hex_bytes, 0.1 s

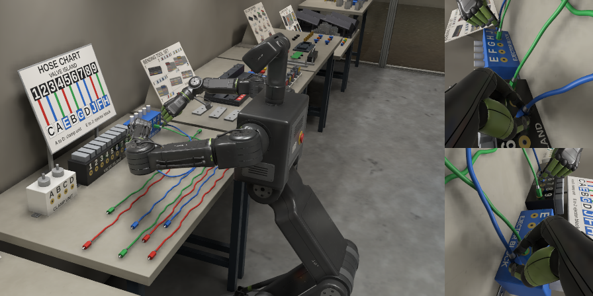R -213 904 2141, -56 81 18, -36 -3 -93, 2, tips 13 35 124, 16 59 126, 7 45 62, -10 43 56, -22 41 51. L -325 903 1854, -58 78 23, -32 4 -95, 3, tips 13 -33 124, 16 -57 126, 7 -45 62, -10 -43 56, -22 -42 51. Base. Camera 1804, 2 43 90, 100 -5 0

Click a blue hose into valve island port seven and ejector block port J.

7DB806816800800800FFA7F18027FF8008008008008008008008008008008008007E67F4814800800800FFF800800800800800800800800800800800800800800800800800800
